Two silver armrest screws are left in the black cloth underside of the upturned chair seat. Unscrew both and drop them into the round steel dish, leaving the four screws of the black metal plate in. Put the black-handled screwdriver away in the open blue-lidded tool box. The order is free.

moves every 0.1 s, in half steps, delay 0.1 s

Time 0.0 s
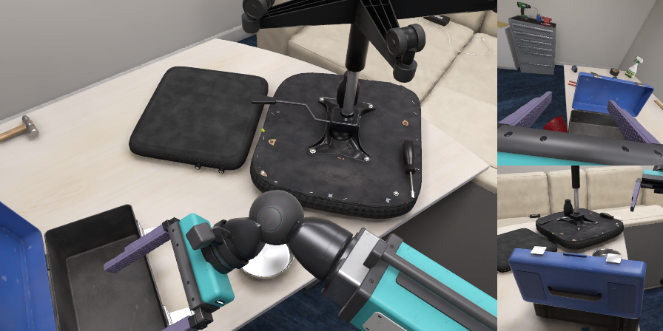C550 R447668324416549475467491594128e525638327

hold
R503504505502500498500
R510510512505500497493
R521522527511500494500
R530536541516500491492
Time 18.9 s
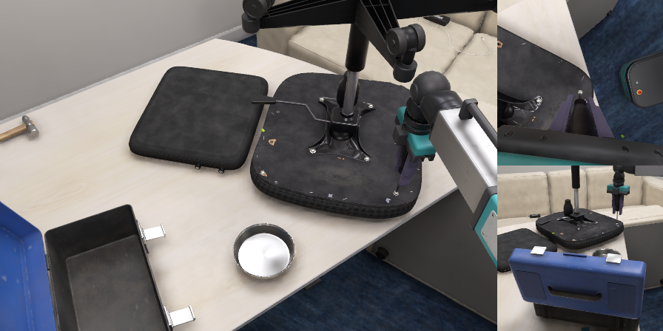C550 R585733437500600500503500400032e589662412

R500500500500592500500
R500500500500592500500
R500500500498592500500
R500500500498592502500
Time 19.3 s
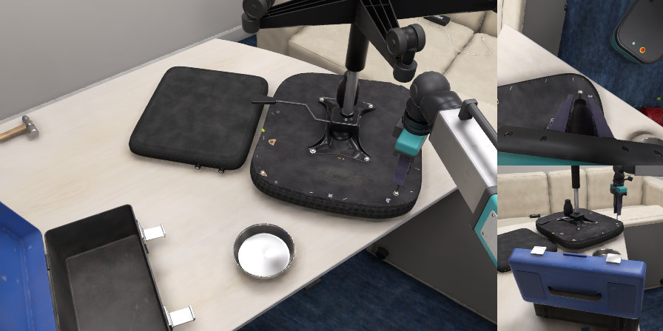C550 R585733437500600500440500420032e589662412

R500500500500590500500
R500500500500590500500
R500500500500592500500
R500500500500592500500
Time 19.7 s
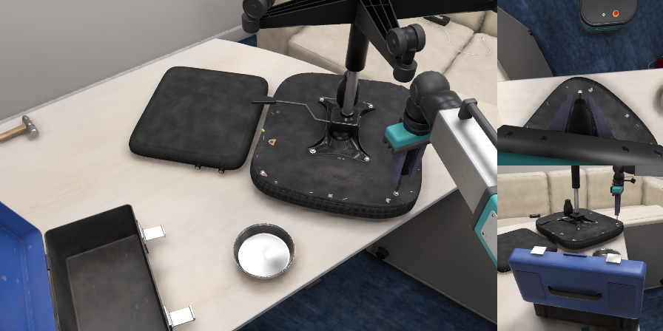C550 R585733437500600500406500466032e589662412

R500500500500592500500
R500498500500592500500
R500498500500592500500
R500500500500590500500
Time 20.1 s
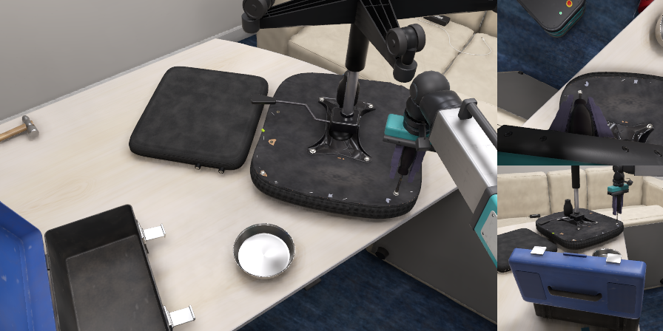C550 R585733437500600500408500540032e589662412

R500500500500590500500
R500500500500590500500
R500502500500562500500
R500506498500526500500
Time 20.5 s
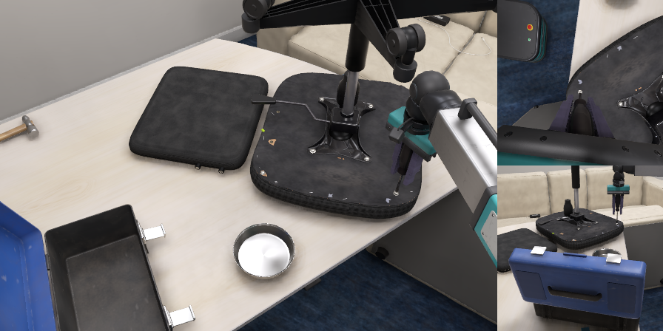C550 R585733437500600500445500583032e589662412

hold
R500504500
hold
hold
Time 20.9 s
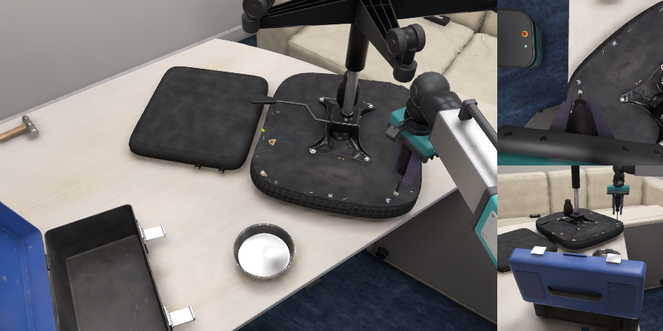C550 R585733437500600500455500589032e589662412

R500504500500462500500
R500504500500426500500
R500504500500410500500
R500504500500408500500
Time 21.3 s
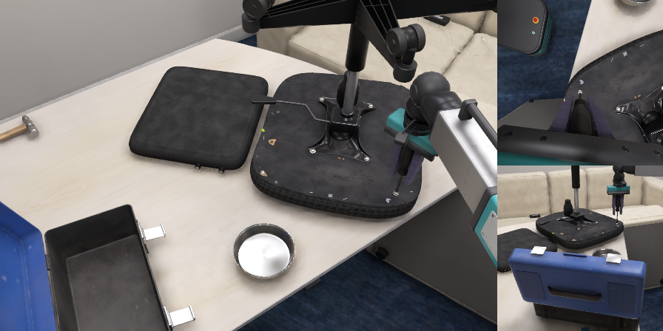C550 R585733437500600500428500570032e589662412

R500504500500408500500
R500504500500408500500
R500504500500406500500
R500504500500406500500
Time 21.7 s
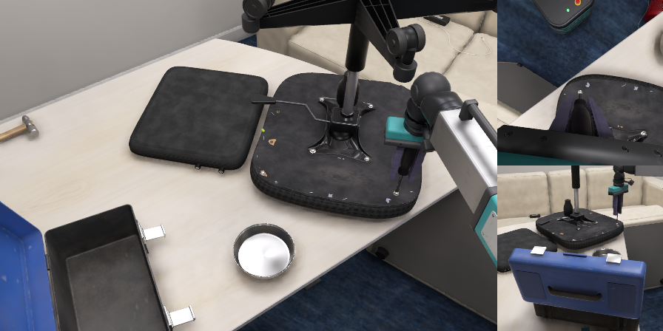C550 R585733437500600500401500512032e590662412

R500504502500408500500
R500504502500408500500
R500504502500408498500
R500504500500408498500
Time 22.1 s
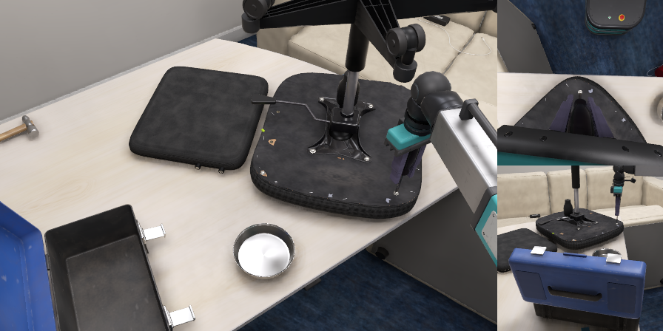C550 R585733437499600500414499448032e590662412

R500504500500406500500
R500504500500406500500
R500504500500408500500
R500504500500408500500
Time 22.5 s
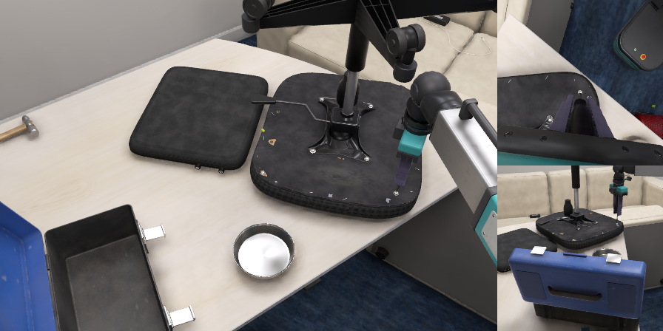C550 R585733437500600500464500407032e590662412

R500504500500406500500
R500504500502406500500
R500504500502408500500
R500504500500408500500
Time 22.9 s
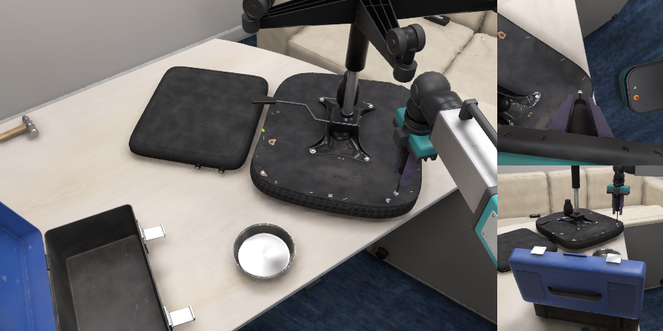C550 R585733436500600500529500404032e590662412

R500504502500408500500
R500504500500408500500
R500504500500406500500
R500504500500406500500
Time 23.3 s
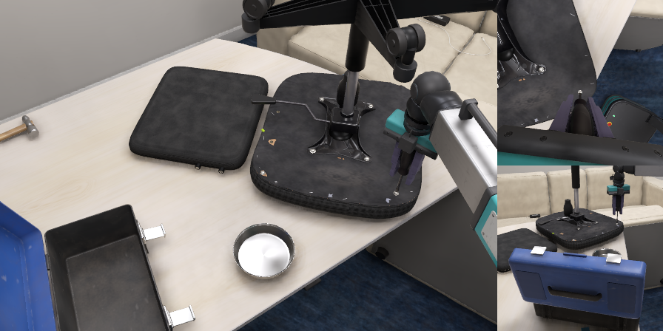C550 R585733436500600500581500442032e590662412

R500504500500408500500
R500502500500434500500
R500498500
R498496500500518500500
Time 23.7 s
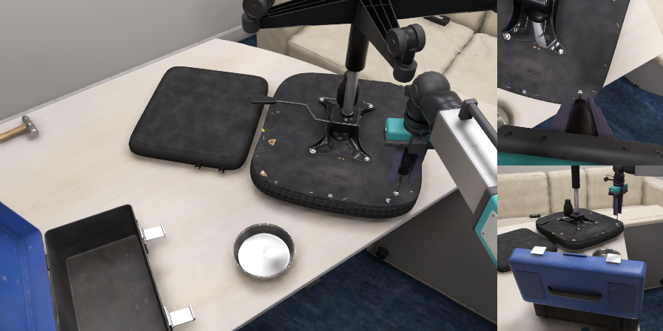C550 R585733436500600500600500491032e589662412

R498496500500560500500
R500498500500584500500
R500500502500590500500
R500500502500592500500
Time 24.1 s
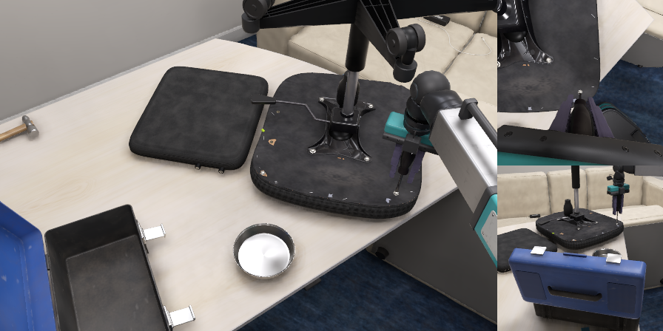C550 R585733436500600500586500449032e589662412

R500500500500592500500
R500500500500592500500
R500500500500592500500
R500500500500592500500
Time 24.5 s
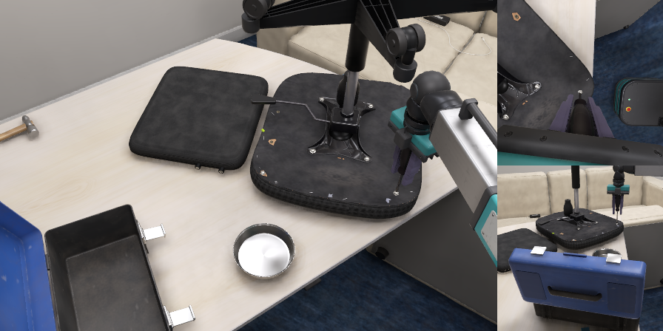C550 R585733437500600500536500407032e589662412

R500500500500590500500
R500500500500590500500
R500500500500592500500
R500498500498592500500
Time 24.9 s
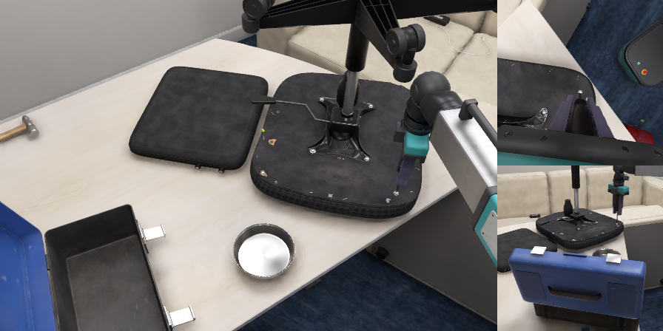C550 R585733437500600500470500404032e589662412

R500498500498592500500
R500500502500592500500
R500500500500592500500
R500500500500592500500
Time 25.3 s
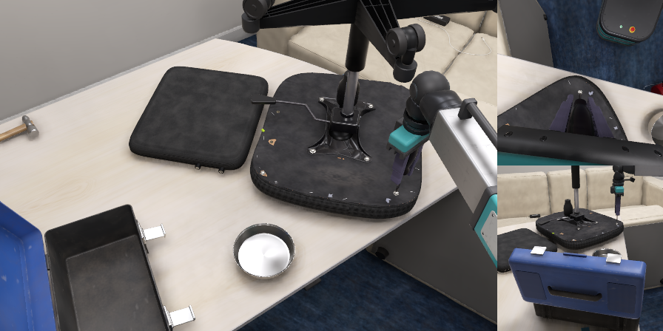C550 R585733437500600500417500444032e589662412

R502500500500592500500
R502500500500590500500
R500500500500570500500
R500504500500536500500
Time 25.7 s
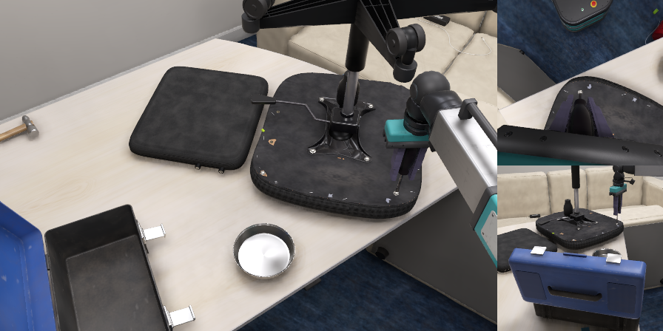C550 R586733437500600500400500505032e589662412

hold
R500504500
hold
R500504500500500500500
hold
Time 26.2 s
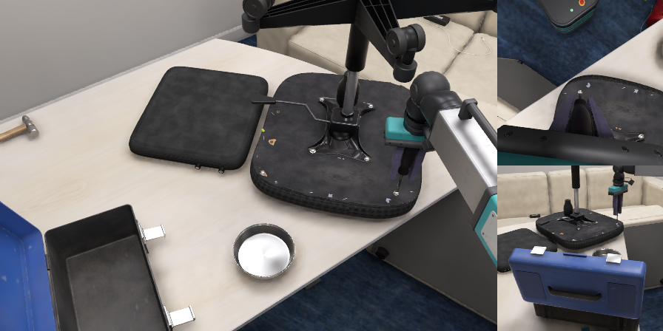C550 R585733437500600500401500515032e589662412

hold
R500504500500462500500
R500504500500424500500
R500504500500408500500
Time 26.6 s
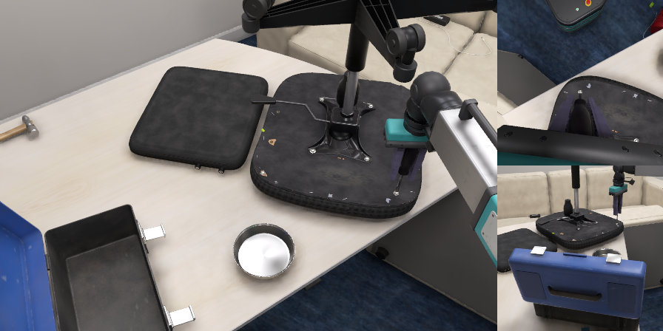C550 R585733437500600500400500498032e589662412

R500504500500406500500
R498504500500406500500
R498504500500406500500
R498504500500404500500
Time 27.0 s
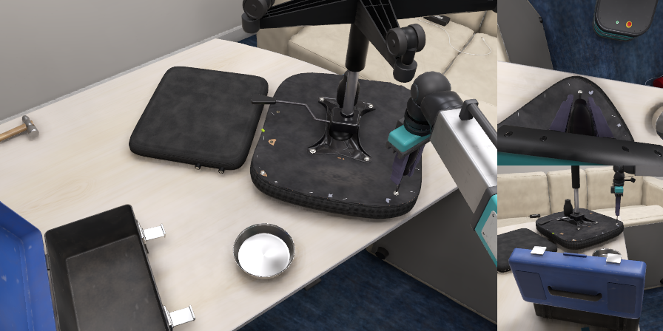C550 R585733437500600500422500437032e590662412

R500504500500404500500
R500504500500406500500
R500504500500406500500
R500504500500406500500
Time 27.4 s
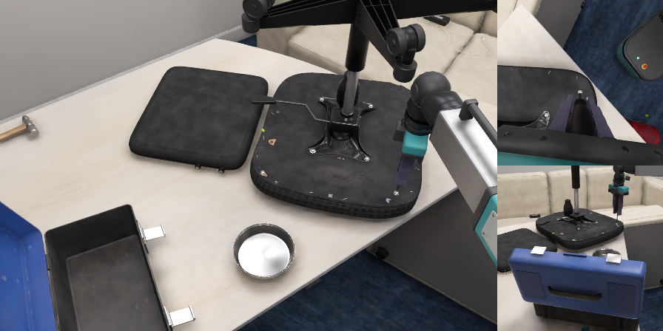C550 R585733437500600500479500402032e590662412

R500504500500406500500
R500504500500406500500
R500504500500406498500
R500504500500404498500
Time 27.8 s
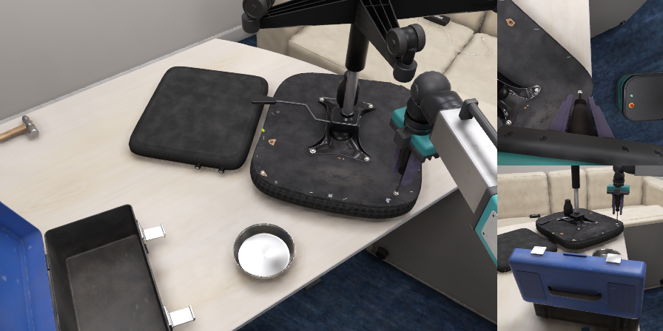C550 R585733437500600500544500410032e590662412

R500504500500404500500
R500504500500406500500
R500504500500406500500
R500504500500408500500
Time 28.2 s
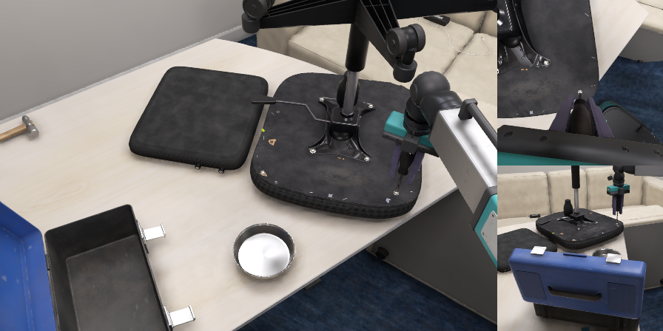C550 R585733436500600500590500457032e589662412

R500502500500436500500
R500498500
R500496500500522500500
R500496500500564500500
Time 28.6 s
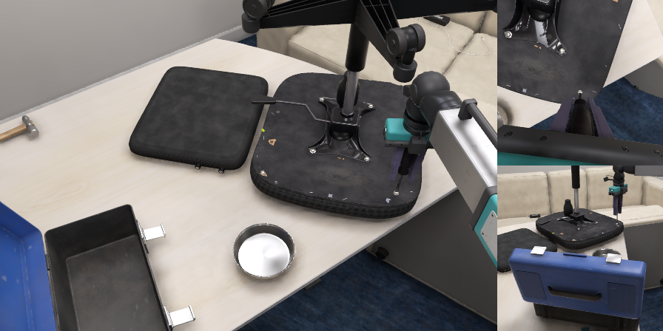C550 R585733436500600500599500489032e589662412

R500498500500586500500
R500500502500590500500
R500500502500592500500
R500500500500592500500
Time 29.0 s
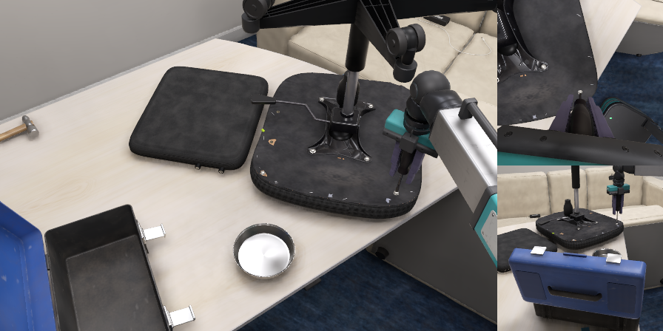C550 R585733437500600500575500434032e589662412

R500500500500592500500
R500500500500592500500
R500500500500592500500
R500500500500592500500
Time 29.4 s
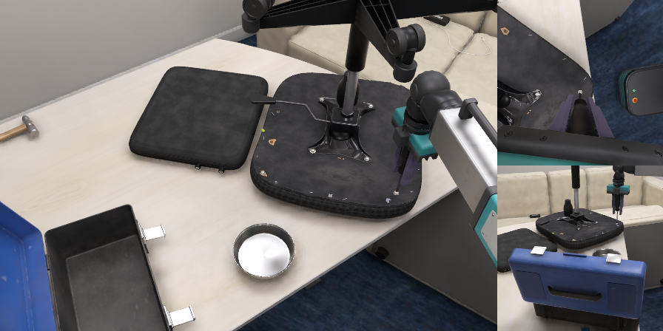C550 R585733437500600500518500402032e589662412

R500500500500590500500
R500498500500590500500
R500498500500592500500
R500500500500592500500
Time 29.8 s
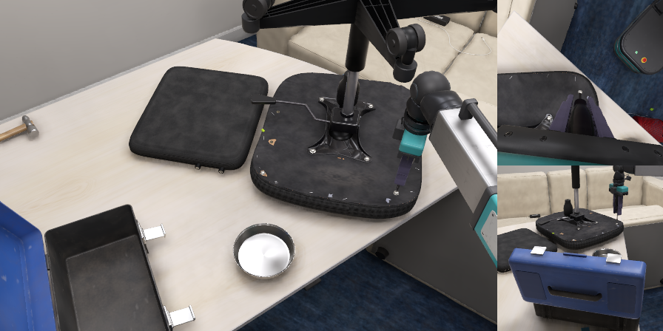C550 R585733437500600500453500412032e589662412

R500500500500592500500
R500500502500592500500
R500500500500592502500
R500500500500592502500
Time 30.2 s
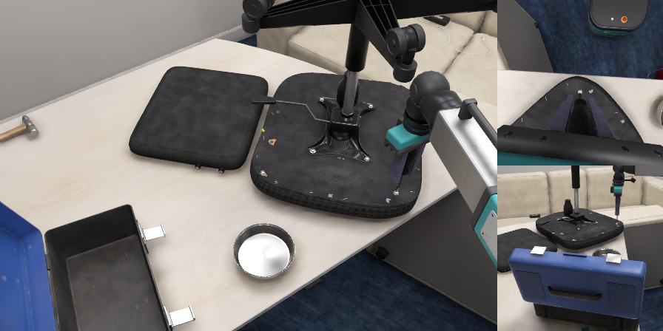C550 R585733437500600500408500460032e589662412

R502500500500592500500
R500500500498568500500
R500504500500532500500
R500504500500508500500
